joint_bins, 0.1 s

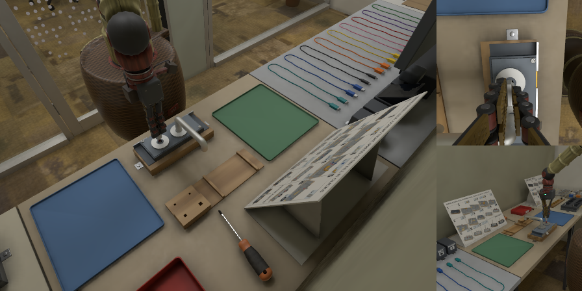R joints 33 -37 82 82 0 53 69, 377 -220 938, 0 0 -100, -98 21 0, 7. Torso joints 191. Base. Camera 826 -517 1479, -39 50 -77, 80 60 -1

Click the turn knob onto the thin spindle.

128 128 128 128 128 127 128 0 128 128 128 128
